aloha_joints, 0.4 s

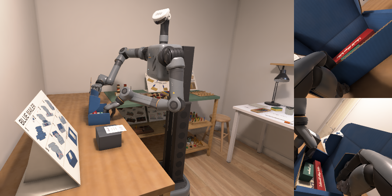R joints 69 75 -109 111 46 22 22, 526 -122 124, 20 44 -88, 36 80 48, 0, tips 16 40 123, 24 51 124, 6 49 124, -13 51 121. L joints -5 18 -48 111 -26 -67 55, 445 52 18, 10 0 -99, -99 1 -10, 0, tips 16 -38 123, 24 -51 125, 6 -51 124, -13 -52 120. Torso joints 750. Base. Camera 519 1147 452, -29 -92 -25, -96 29 4
[-0.093, 0.322, -0.845, 1.942, -0.445, -1.162, 0.964, 0.00, 0.016, -0.038, 0.123, 0.024, -0.051, 0.125, 0.006, -0.051, 0.124, -0.013, -0.052, 0.120, 1.199, 1.312, -1.903, 1.929, 0.807, 0.377, 0.388, 0.00, 0.016, 0.040, 0.123, 0.024, 0.051, 0.124, 0.006, 0.049, 0.124, -0.013, 0.051, 0.121, 0.750, 0.000, 0.000, 0.000]

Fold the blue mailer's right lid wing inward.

[-0.087, 0.318, -0.850, 1.894, -0.435, -1.148, 0.969, 0.00, 0.020, -0.064, 0.111, 0.023, -0.035, 0.117, 0.006, -0.045, 0.121, -0.013, -0.050, 0.120, 0.845, 1.313, -1.418, 2.066, 1.090, 0.012, 0.073, 0.00, 0.017, 0.043, 0.122, 0.024, 0.048, 0.123, 0.006, 0.049, 0.123, -0.013, 0.051, 0.121, 0.748, 0.000, 0.000, 0.001]
